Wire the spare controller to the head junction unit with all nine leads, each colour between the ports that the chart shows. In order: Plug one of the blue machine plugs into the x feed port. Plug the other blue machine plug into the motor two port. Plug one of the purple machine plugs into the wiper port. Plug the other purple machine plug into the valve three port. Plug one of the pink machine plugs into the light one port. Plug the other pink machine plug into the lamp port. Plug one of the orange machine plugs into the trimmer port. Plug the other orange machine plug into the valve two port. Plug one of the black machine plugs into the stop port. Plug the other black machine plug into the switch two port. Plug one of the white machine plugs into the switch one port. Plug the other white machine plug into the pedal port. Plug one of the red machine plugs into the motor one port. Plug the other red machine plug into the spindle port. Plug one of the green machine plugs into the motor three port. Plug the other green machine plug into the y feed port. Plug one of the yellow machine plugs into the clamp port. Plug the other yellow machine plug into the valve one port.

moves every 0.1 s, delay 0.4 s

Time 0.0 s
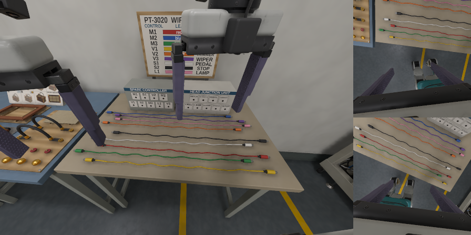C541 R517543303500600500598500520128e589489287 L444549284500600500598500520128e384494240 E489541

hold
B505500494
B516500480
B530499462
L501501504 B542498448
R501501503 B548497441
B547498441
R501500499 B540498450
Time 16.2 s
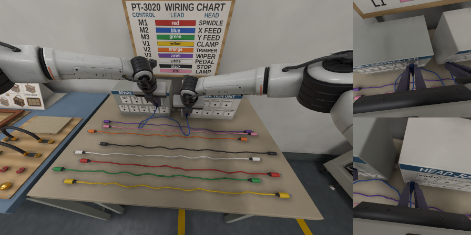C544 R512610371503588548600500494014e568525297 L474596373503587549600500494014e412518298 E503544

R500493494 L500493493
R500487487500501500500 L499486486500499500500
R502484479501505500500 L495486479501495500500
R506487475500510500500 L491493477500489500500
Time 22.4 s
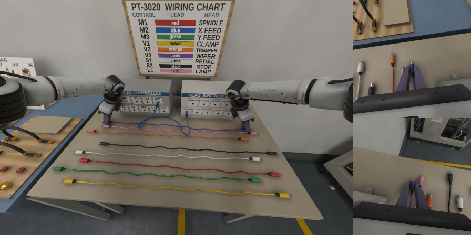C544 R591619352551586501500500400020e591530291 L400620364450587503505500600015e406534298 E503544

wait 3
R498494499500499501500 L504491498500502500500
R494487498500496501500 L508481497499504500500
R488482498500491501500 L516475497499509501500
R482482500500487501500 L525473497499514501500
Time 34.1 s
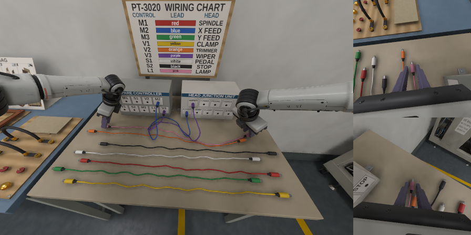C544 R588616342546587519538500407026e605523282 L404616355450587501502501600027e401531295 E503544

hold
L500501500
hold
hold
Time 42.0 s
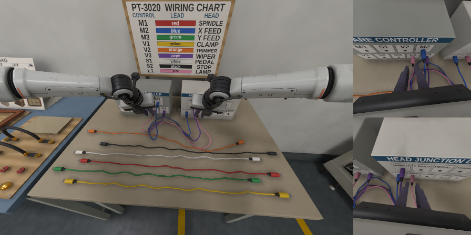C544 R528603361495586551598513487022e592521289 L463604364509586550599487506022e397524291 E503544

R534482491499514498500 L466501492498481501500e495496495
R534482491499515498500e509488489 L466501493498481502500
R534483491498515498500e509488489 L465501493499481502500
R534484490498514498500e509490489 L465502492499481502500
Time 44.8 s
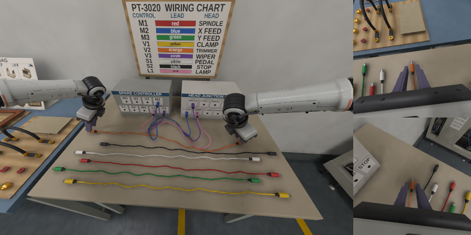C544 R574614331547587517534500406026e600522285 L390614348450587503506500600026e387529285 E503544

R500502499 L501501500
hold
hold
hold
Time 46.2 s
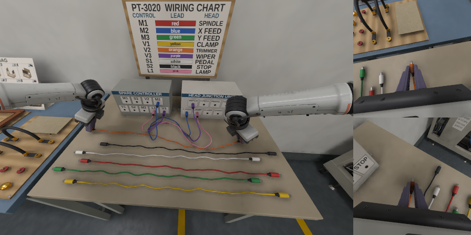C544 R576616332546587519538500407014e602523284 L389614347450587507514500599014e386528283 E503544

R496487511500486500500e505491493 L531491507499519500500
R494487511501486500500e504491494 L531491507500518500500
R494489511500486500500 L531492507500518500500
R494490511500486500500 L532492507500519499500
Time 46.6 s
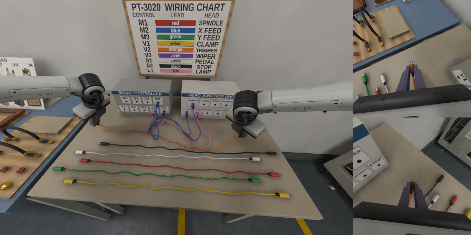C544 R576609336541587528556500417014e606519280 L399606350454586520539500592014e385524281 E503544

R493490511500486500500 L532492507500519499500
R492489511501485500500 L531491508500519500500
R492490512500486500500 L531492508500519500500
R492491512500486500500 L531492507500519500500
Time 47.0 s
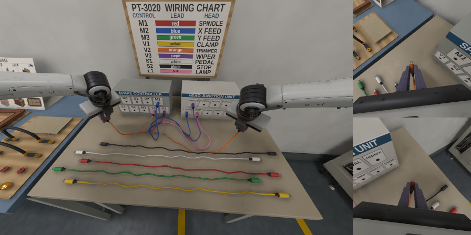C544 R574604340535587536573500431014e608517278 L413602353461586532564501577014e387522283 E503544

R492491512500486500500 L531492507501519499500e505494502
R493491512500486500500 L531492507501519499500
R493491513500486500500 L532492507500519500500
R492492514501486500500 L532493508500519500500
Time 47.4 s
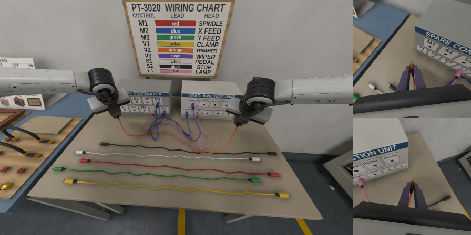C544 R570600345526587543586500448014e610515275 L427599356472587542583501555014e388520284 E503544

R492494514501486501500 L531495508500518500500
R493495513500486501500 L530496509500518499500
R495496512500487500500 L527497510500517499500
R496499512500490500500 L522500509500514500500
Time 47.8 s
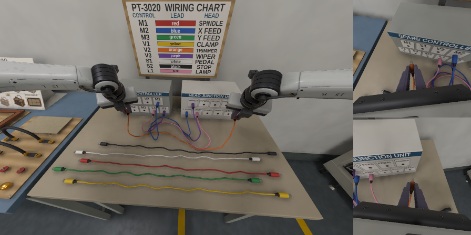C544 R567596351516587547595499468014e612515274 L441595359485586548596500529014e391518285 E503544

R496502512500494500500 L516504509500508500500
R497505510e494500506 L510507509500504500500
R499505507 L505506507
R500503504 L502504504
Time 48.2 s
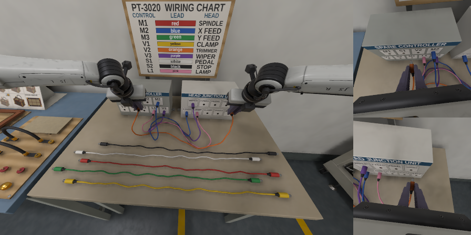C544 R564594357506587550599500489014e613516273 L453593363499586550600500502014e394518288 E503544

hold
hold
hold
hold
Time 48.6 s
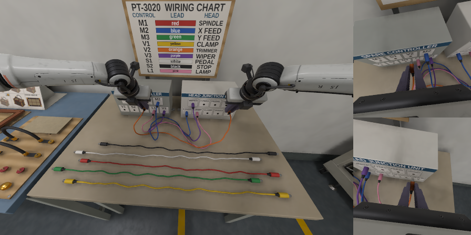C544 R563595361503587550600500494014e611516275 L459595367503587550600500493014e397520290 E503544

hold
hold
R500500499
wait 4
R500499506 L500500505
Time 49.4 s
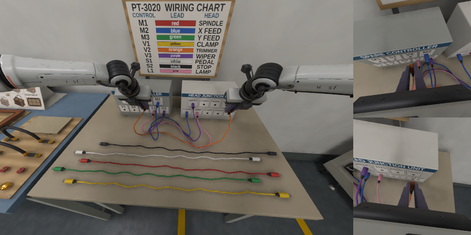C544 R563595361503587550600500494014e611516275 L459596367503586550600500494014e397520291 E503544

R501499511 L500500510
R500500511 L501501511
R500501508 L501500509
R501500509 L500500509
R501500512 L501500512
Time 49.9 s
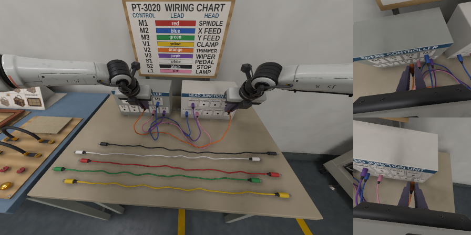C544 R563595362503587550600500494014e610516276 L459596368503586550600500494014e398520291 E503544

R501500515 L501500515
R501500517 L501500517
R501500517 L501501516
hold
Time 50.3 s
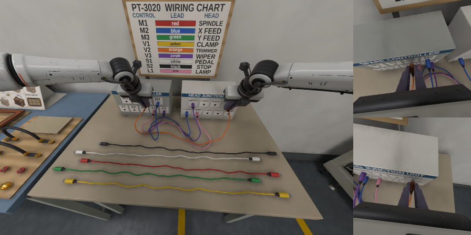C544 R563595367503587549600500494014e608517278 L459596373503587550600500494014e400521293 E503544

R501500506 L500500506
R500500500 L500500499e495495496
R500500499 L500500498
R500500499
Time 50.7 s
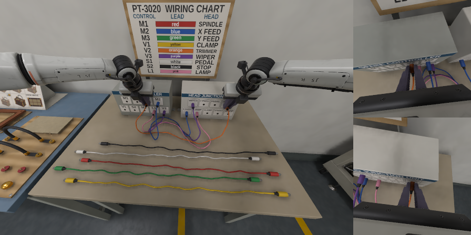C544 R563596370503588547600500494014e606518281 L459596376503588548600500494014e403522296 E503544

hold
hold
hold
hold
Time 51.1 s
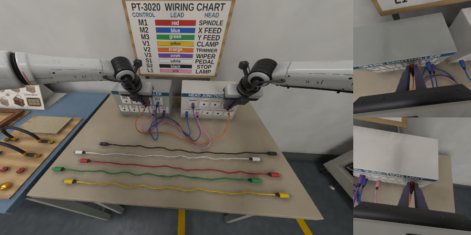C544 R563595368503587550600500494014e607518278 L459596374503586550600500494014e401520293 E503544

R500500498
hold
hold
R500499500500500500500
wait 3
R500500499500500500510 L500500498500499500510
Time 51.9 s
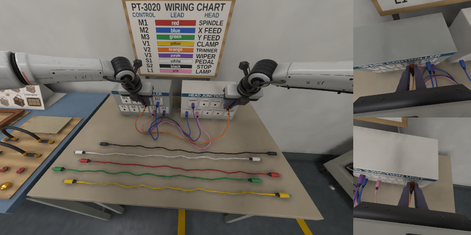C544 R563595368503586550600500494014e608518278 L459596374503586550600500494014e401520293 E503544

R500500499500500500508 L500500498500500500508
hold
hold
hold
hold
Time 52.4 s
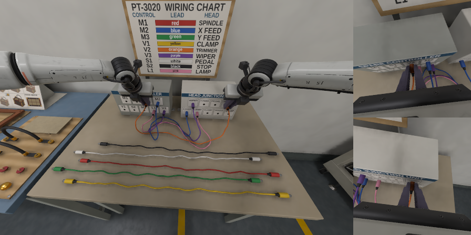C544 R563595368503587550600500494014e608518278 L459596374503586551600500494014e401520293 E503544

R500497498 L499497498
R499490490 L499490491
R499485482500502500500 L499485484500497500500
R500488477500507500500 L497487478500492500500
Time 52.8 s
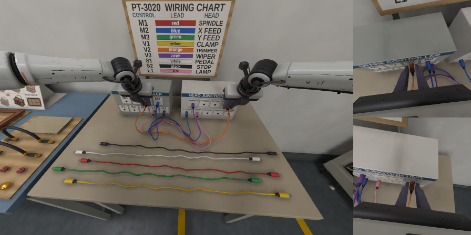C544 R563595368503587550600500494022e608518278 L459596374503586550600500494022e401520293 E503544

R504495475500513500500 L493495476500488500500
R510503476500516500500 L486502478499484500500
R516507478500518500500 L482506480499482500500
R519508479499519500500 L480508482500481500500
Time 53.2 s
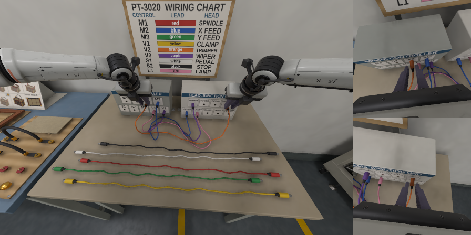C544 R563591363504586550600500491022e610516276 L459591369501586551600500497022e399518291 E503544

R520508480499519500500 L478508483500481500500
R520508481499519500500e501498498 L477508483499481500500
R521508481499519500504 L477508484499481500504
R521507482500519500500 L478508484500481500500
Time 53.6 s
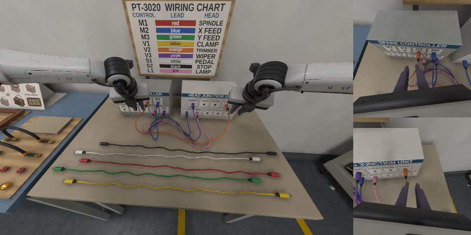C544 R568592352516586548594500467022e612514273 L453592359489586549598500521022e397516289 E503544

R521508481500519500500 L477508484500481501500e499499499
R520509481499519500500 L477508484499481501500
R521508482499519500500 L478508485500481500500
R521508482500519499500 L477509484500481500500
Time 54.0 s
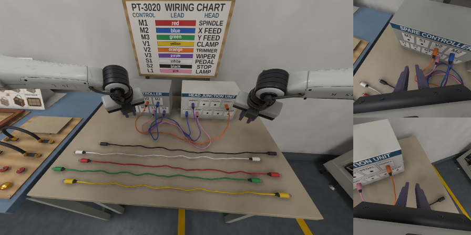C544 R577595344529587541581500441022e613514271 L443596352476587544587499549023e395517288 E503544

R521508481500519499500 L477508484499481500500
R521509481500519500500 L477508484499481500500
R521509481500519500500e508513496 L478509484500481500500
R520509481499519500500 L478510484500481500500
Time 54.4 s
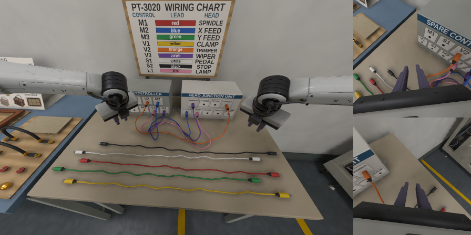C544 R586599336539587530561500421026e615515270 L433599345464586536570499572026e394517288 E503544

R519510481499519500500 L479510484500481500500
R518512481500519500500 L480512483500481500500
R515514482500518500500 L483514483500482501500
R510514484500516500500 L489514486499484500500
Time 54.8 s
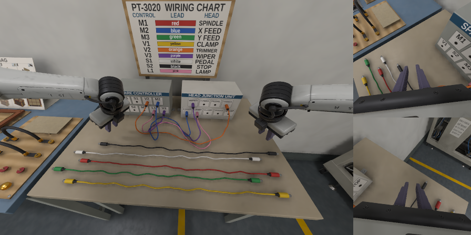C544 R594602328546587520539500408026e617519269 L424603339457587525550500587026e392519286 E503544

R505514488500513500500 L494513489499487500500
R501511493500509500500 L499511493500491500500
R498508496499506500500 L502508496500494500500
R498505498500503500500 L502505498500496500500
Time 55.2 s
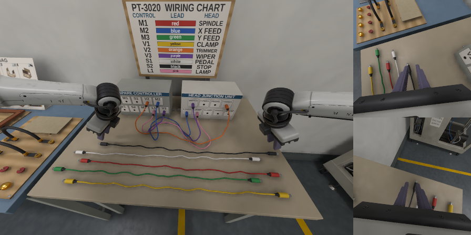C544 R602608320549587506511500401026e620523267 L415608332451586512523499597026e389523286 E503544

R499503499500501500500
hold
R500500500500500500500 L500500500
hold
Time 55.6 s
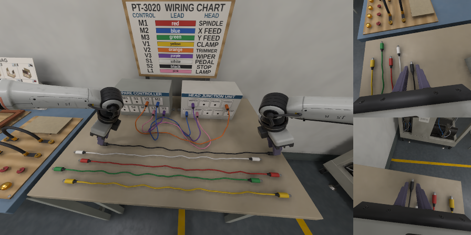C544 R603613316550587497495500400026e619525269 L414613328450587503507500600026e390526287 E503544

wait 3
R500500501
hold
R499500501
hold
hold
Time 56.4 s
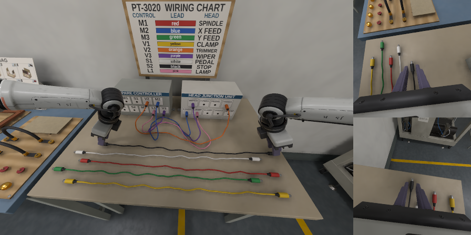C544 R603613316550587497495500400026e619525269 L414613328450587503506500600026e391526287 E503544

R502505500 L498506500
R504511500 L496512500
R505515500 L496515500e502503502
R504514500500500500474 L497514500500500500474
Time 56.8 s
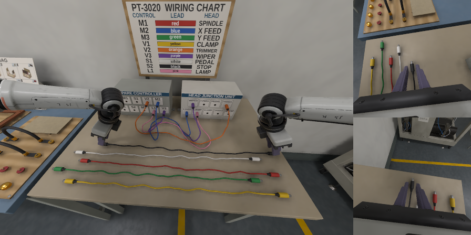C544 R603613317550587497495500400026e618525270 L414613328450587503506500600026e391526287 E503544

R502509499 L498509500
R500504500 L499504500
hold
R500501500
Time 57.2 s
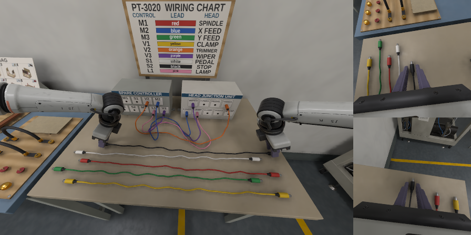C544 R604618316550587497494500400026e619527270 L413618328450586503506500600026e391527288 E503544

hold
hold
hold
hold
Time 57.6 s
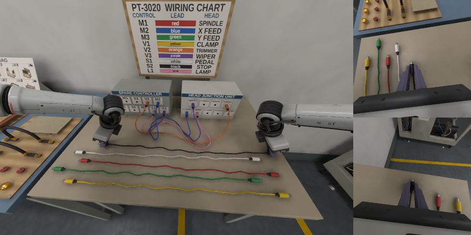C544 R605620317550587497495500400014e619528270 L413620328450587503506500600014e391528288 E503544

R499493502500499500500 L499493503500501500500
R498485505500496500500 L498486505500504500500
R496479509501491500500 L499484507500509500500
R496478511501487501500 L501486509500514500500
R496478515501483501500 L504488512500517500500
R495478518501482501500e504488491 L507489514500518500500
R494480522502481501500e502489493 L509491516500518500500
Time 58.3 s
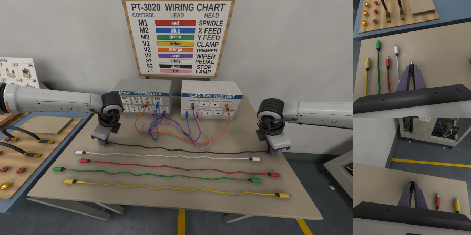C544 R604617317550587499497500400014e619527269 L412617329450587504509500600014e390527287 E503544

R495483524502481501500 L509493516500519500500
R495488526501482501500 L511494516500519500500
R495490528501482502500 L512495516501519500500
R494492529502481502500 L512496516501519500500
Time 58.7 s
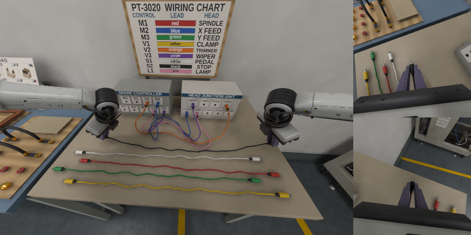C544 R602607324547587512521502402014e620522266 L414611334453587516533500595014e388524285 E503544

R492493528502481501500 L512497516500519500500
R489494527502481501500 L512497516500519500500
R486496526502481501500 L512498516500519500500e499496498
R482497523502481501500 L512498515500519500500
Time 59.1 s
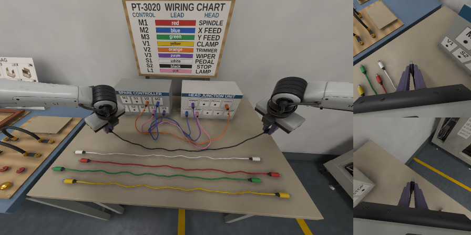C544 R600601335540588526548504412014e621520264 L418608341459586529558500581014e387522284 E503544

R478497519502481502500 L512498515500519500500
R475498515502481502500 L512499516500518499500
R474500512502481501500 L512499516500518499500
R472503510501481501500 L512500516500519500500
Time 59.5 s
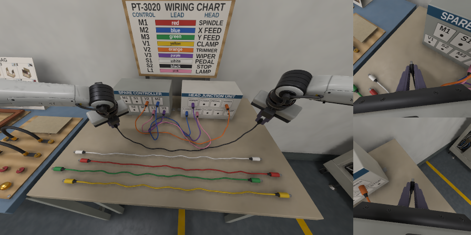C544 R595598347529588538571507430014e621521264 L424607348469586540579500561014e387521282 E503544

R472505508501481502500e497500504 L512501516501519500500
R473508508502481502500 L512501516501519500500
R476512508502482502500 L511501516500519500500
R483516508501484501500 L509502515500516500500
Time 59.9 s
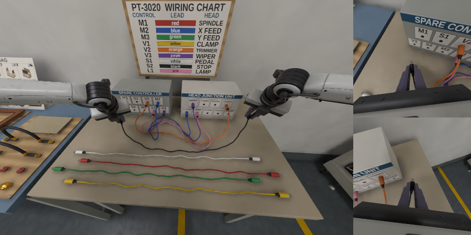C544 R585598354515587547588510453014e620521266 L429607355482587546593500537014e385522281 E503544

R490518507501487501500 L507504513500513499500
R495517504501491501500 L506506511500509500500
R499515503 L505506510
R500510502500499500500 L503505507500501500500
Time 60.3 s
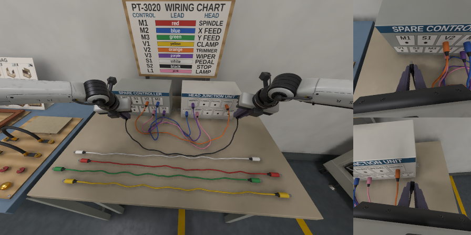C544 R573601358499586550597513480014e619523268 L434607362496586550600500508014e385523281 E503544

R500506501 L501504504
R500502501 L500502502
L500500501501500500500
hold
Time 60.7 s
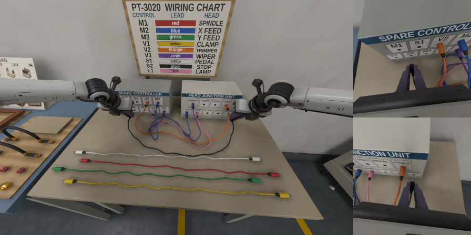C544 R570609360491586551599514494014e619527269 L437610368502587550600500495014e386524283 E503544

hold
R500500505 L499500505
R500500509 L500500510499500500500
R500500510 L501500510
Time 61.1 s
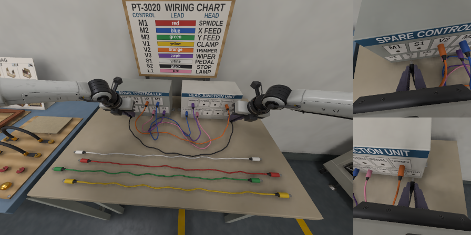C544 R570610361491586551599514494014e619527270 L437611369503587550600500494014e387525284 E503544

R501500508 L501500508
R501500509 L500500509
R501500512 L501500512
R501500515 L501500515e509500507
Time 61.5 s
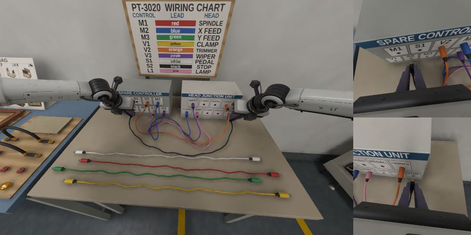C544 R570610363491586550599514494014e618528271 L437611371503587550600500494014e388525285 E503544

R501500517 L501500517e509498506
R501500516 L501500516
hold
R500500505 L500500506
